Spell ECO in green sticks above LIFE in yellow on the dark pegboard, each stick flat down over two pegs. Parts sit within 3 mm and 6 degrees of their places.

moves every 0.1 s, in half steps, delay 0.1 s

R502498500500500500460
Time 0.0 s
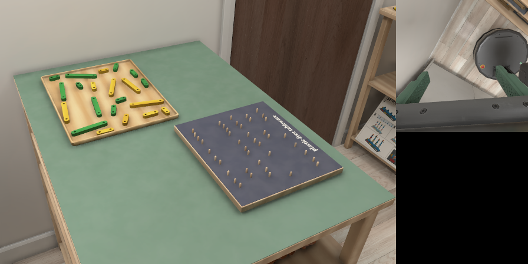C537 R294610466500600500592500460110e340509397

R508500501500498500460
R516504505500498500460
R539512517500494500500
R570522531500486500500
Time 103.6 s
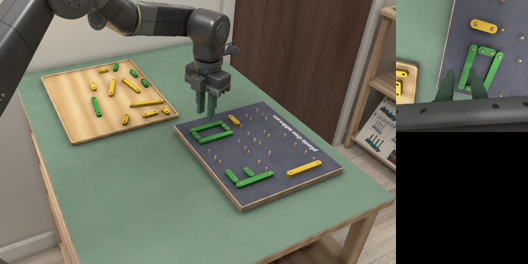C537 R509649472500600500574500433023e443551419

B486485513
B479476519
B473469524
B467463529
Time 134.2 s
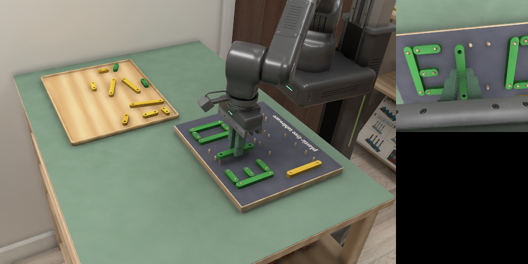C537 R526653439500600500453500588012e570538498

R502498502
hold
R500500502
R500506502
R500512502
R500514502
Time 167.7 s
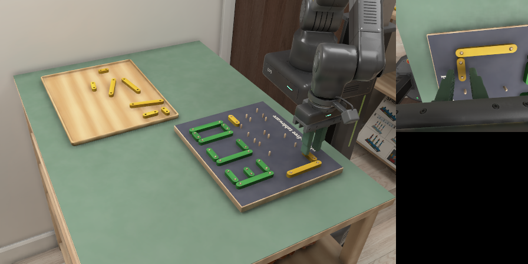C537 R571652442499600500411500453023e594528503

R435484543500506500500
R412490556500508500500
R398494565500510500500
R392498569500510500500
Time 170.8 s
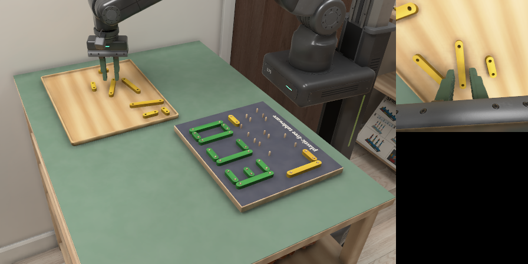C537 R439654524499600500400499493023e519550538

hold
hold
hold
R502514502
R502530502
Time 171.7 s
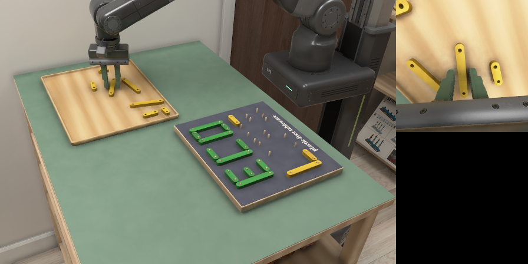C537 R439661524500600500400500493023e517553537

hold
R502498500500500500476
R502500500
hold
hold
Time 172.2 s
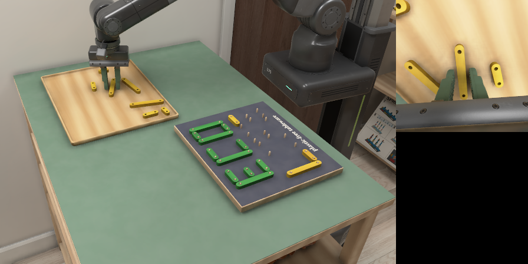C537 R439661524500600500400500493018e517553537

hold
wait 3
R502478502
R504458500500502500500
R510450495500504500500
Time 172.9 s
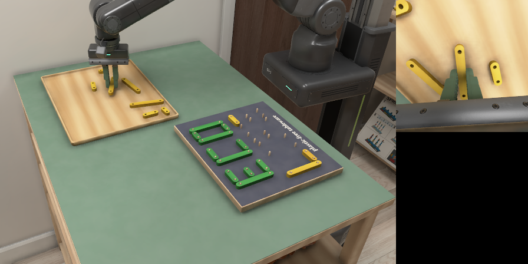C537 R439658524500600500400500494012e518553537

R523458486500506500500
R550464469500512500500
R579472451500520498500
R598482437500526500500
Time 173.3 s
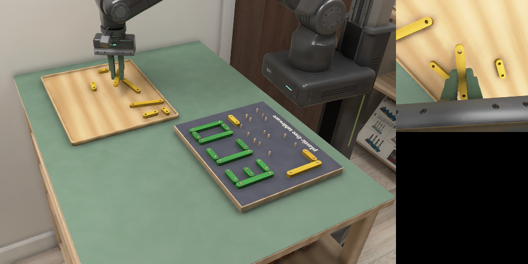C537 R447650519500600500400500501012e524545536

R606494433500530500500
R608498433500530498500
R606500433500530498500
R606498433500530500500
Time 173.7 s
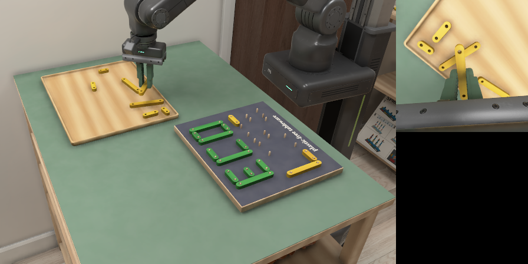C537 R470649504500600500403500523012e538535530

R608498433500530500500
R608498433498530500500
R606500433498528498500
R606500433500528498500
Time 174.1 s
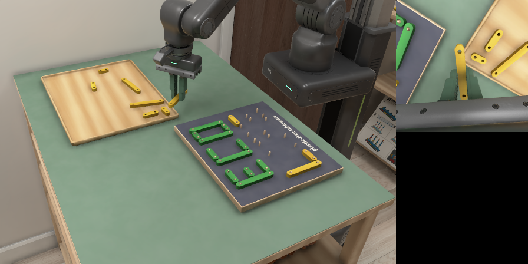C537 R493649489499600500411499545012e552528524

R606498433500530500500
R606498433498530500500
R606498433498530498500
R606500433500530498500
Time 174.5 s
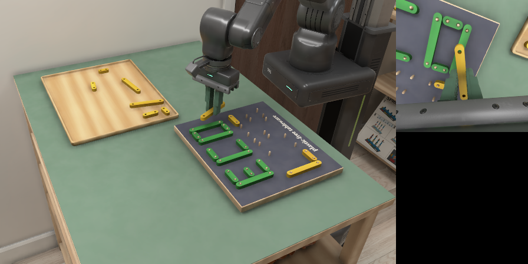C537 R517649473499600500423499564012e565525518

R606498433500530500500
R606498435498530500500
R606500435498530498500
R598506439498528498500
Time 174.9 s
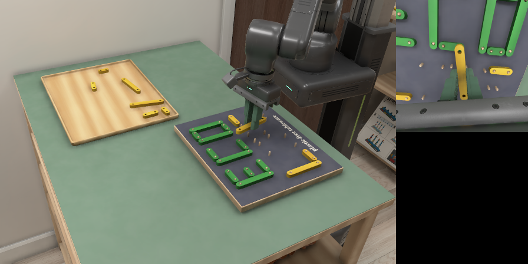C537 R540649458499600500440499580012e577525512

R585510448500524498500
R556514466500516498500
R529516482498508500500
R510510495498504500500
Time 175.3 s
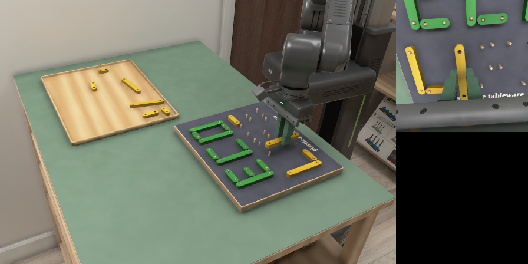C537 R556652448500600500453500588012e586527506

hold
hold
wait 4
R498498504
hold
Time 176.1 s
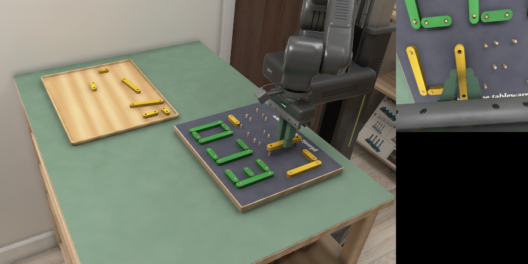C537 R556653448500600500454500589012e586527505

hold
hold
R502504500
R502510500
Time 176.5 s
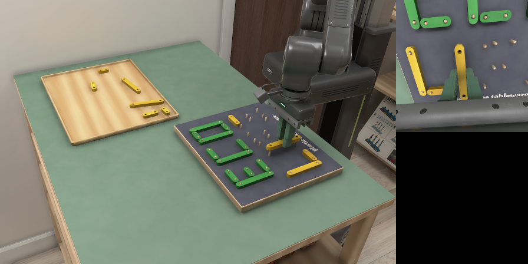C537 R556653448500600500454500589012e586527505

R500514502500498500500
R500516502
R500516502
R500514502
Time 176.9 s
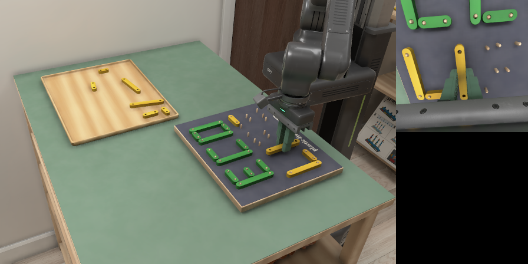C537 R556656448500600500453500588012e586529503

R500508502
hold
hold
R500500502500500500511
hold
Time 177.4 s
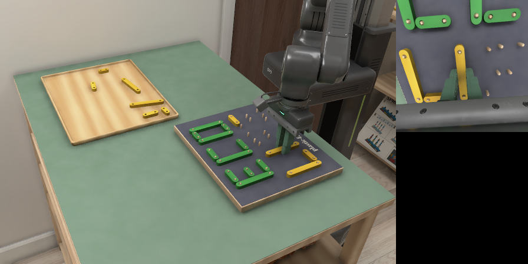C537 R556658448500600500453500588012e586530502

hold
hold
R500488502
R502470502
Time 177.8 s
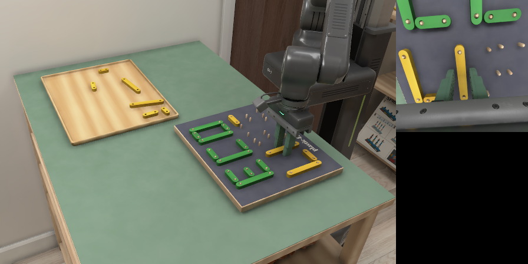C537 R556658448500600500453500588023e585530502

R496464506
R489470511500502500500
R465478520
R438484536500504500500
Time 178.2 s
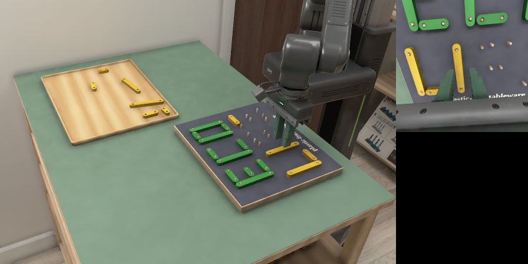C537 R554651449500600500454500589023e586527506

R415490552500506500500
R402494559500506500500
R396498561500506500500
R396498563500506502500
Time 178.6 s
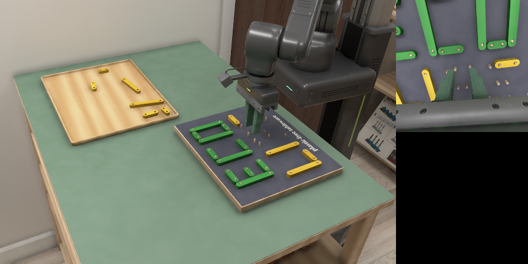C537 R535649460500600500457500590023e577525511

R396498563500508502500
R396498563500508500500
R396498561500506500500
R398498561500506502500
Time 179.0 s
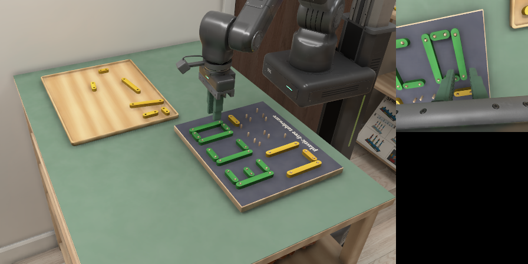C537 R511649474501600500462500593023e564527516

R398498563500506502500
R396498563500506502500
R396500563500508502500
R398500561500508500500
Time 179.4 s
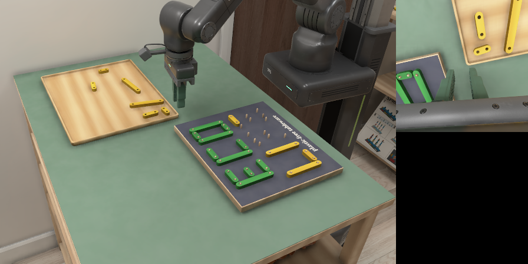C537 R488649487500600500467500594023e551530521

R402502559500506500500
R409508554500506502500
R431514543
R460518525
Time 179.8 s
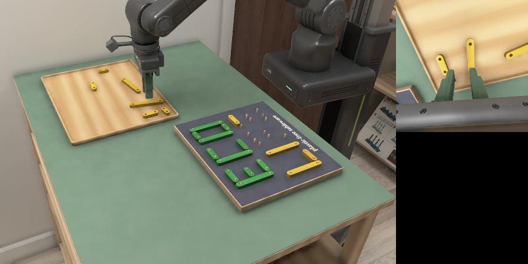C537 R467651499500600500471500596023e538537526

R483514511500502502500
hold
R502500502
hold
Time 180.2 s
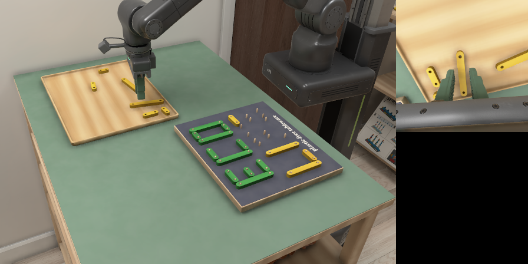C537 R463654501500600500472500596023e534540527

hold
hold
R502498500
hold
R504498500
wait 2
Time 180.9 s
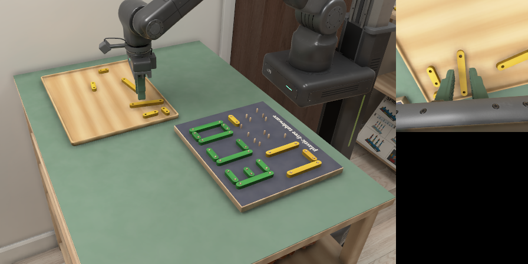C537 R463654501499600500472500596023e534540527

hold
R500514500
R500530500
R500536502
R502528502
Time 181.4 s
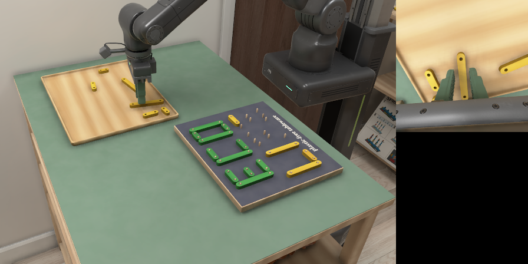C537 R463658501499600500472500596023e533541526

R502514502500500500500
hold
hold
R500498500500500500476
R500500500
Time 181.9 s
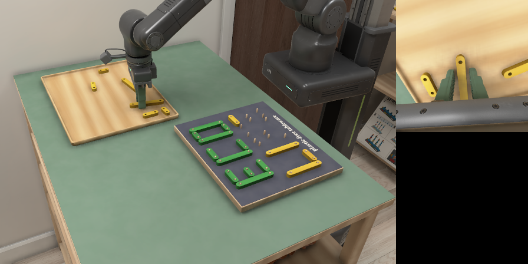C537 R463661501500600500472500596023e531543525

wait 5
R502500502
hold
hold
R502480502
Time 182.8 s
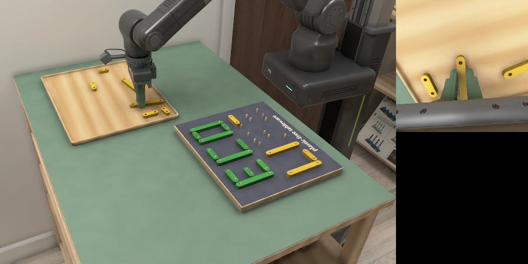C537 R463661501500600500472500596012e531544525

R504460500
R510450495
R523456490500498500500
R550466475500496500500
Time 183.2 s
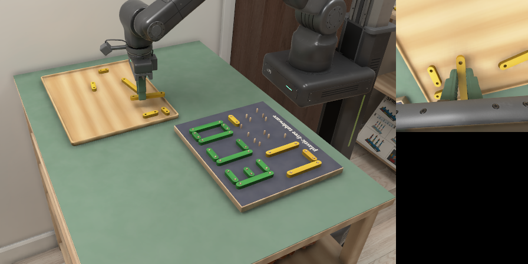C537 R465653500500600500472500596012e534540526

R579472459500494500500
R599482447500494500500
R606492443500494500500
R610498442500492498500
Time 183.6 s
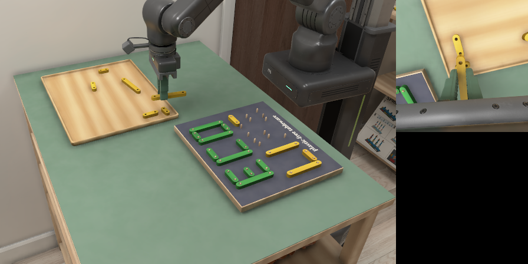C537 R483649491499600500468500595012e545532524

R610500442500492498500
R608498443500492500500
R610498442500492500500
R610498442498492498500
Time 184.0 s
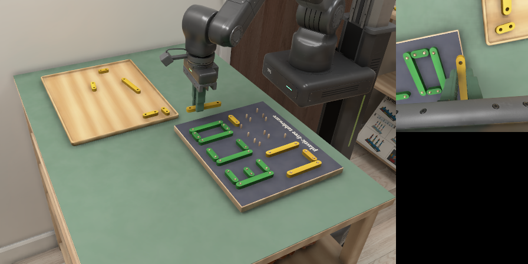C537 R507649477499600501462499593012e559527519

R608500445498492498500
R608500445500494498500
R608502445500494500500
R601504447500492500500
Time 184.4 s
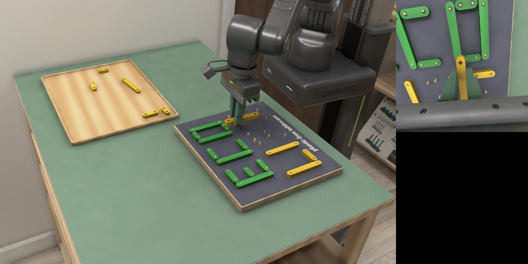C537 R531649464500600501457499590012e572525514

R587508456
R558514470498496498500
R529516486
R510510497
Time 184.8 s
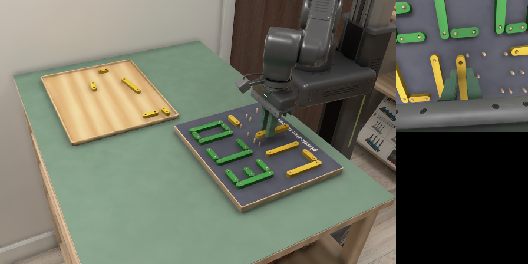C537 R547652456500600500453500588012e581525510

hold
hold
hold
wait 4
R498502502
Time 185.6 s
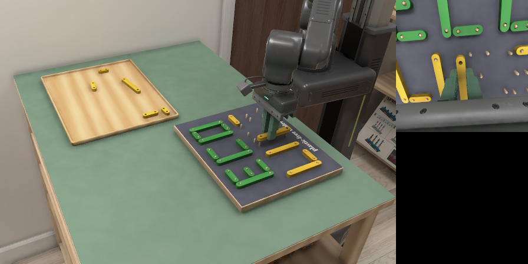C537 R548653455500600500453500589012e582526509

R498508500
R500514500
R500516502
R500516504
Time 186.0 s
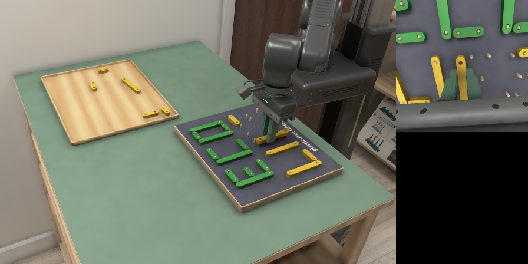C537 R547655455500600500453500589012e581527507

R500514502
hold
R500500502
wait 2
R500500502500500500511
hold
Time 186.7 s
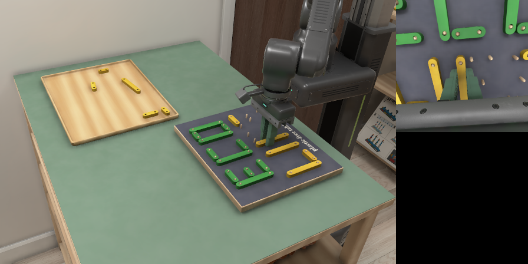C537 R547658455500600500454500589012e581528506

hold
hold
hold
hold
R502488502
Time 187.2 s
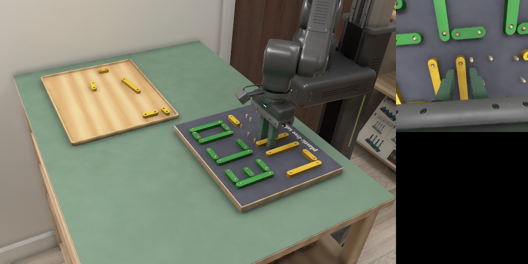C537 R547658455500600500454500589023e581528505

R502470502
R496462504
R487472509
R463482519
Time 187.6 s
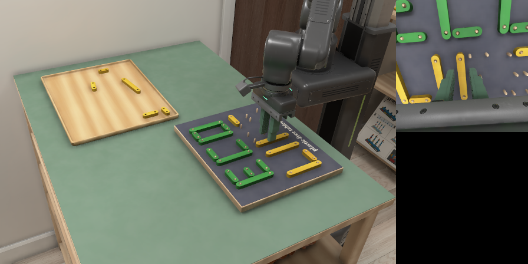C537 R547652455500600500454500589023e581526508

R432486533
R407490544
R391494550
R385496552500498502500
